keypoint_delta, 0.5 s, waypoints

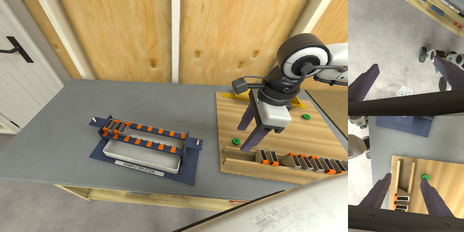R 220 374 243, -1 100 0, 18 0 98, 68. L -462 305 -106, 0 100 0, 83 0 56, 128. Base. Head -17 48. Camera 540, 0 75 66, 100 0 0

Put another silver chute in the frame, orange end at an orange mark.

R591545485504499499500499500 L500500500500501500500500500 B500500500 E501500
